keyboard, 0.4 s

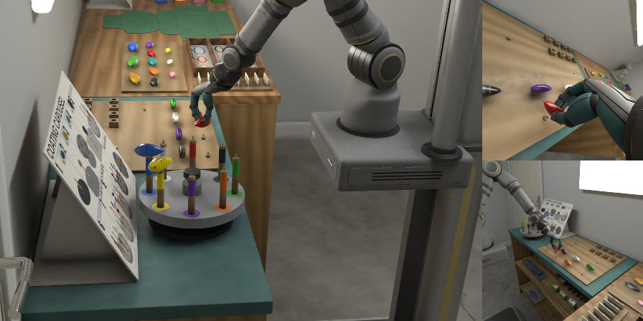R -67 714 1762, 0 100 0, -72 0 69, 11, tips 13 27 105, 20 50 105, 6 52 105. Base. Camera 785, 2 43 90, 100 -5 0

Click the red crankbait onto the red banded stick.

> a24 r39 s80 k1 q12 x11
